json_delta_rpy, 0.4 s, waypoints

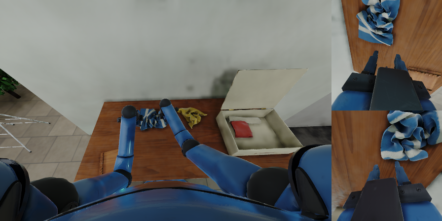R 580 -19 94, 5 0 -100, 92 40 5, 45. L 517 170 196, 32 0 -95, -95 0 -32, 48. Base. Camera 104 -3 873, 60 -3 -80, -4 -100 0

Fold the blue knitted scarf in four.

{"right": {"position": {"x": 4.1, "y": 11.7, "z": -24.8}, "rotation": {"roll": -0.2, "pitch": 2.8, "yaw": 3.5}}, "left": {"position": {"x": -5.3, "y": 22.5, "z": -2.5}, "rotation": {"roll": 0.4, "pitch": 0.7, "yaw": 0.0}, "grip": 0.55}, "base": {"forward": 0.1, "left": 0.0, "turn_left": 0.0}}
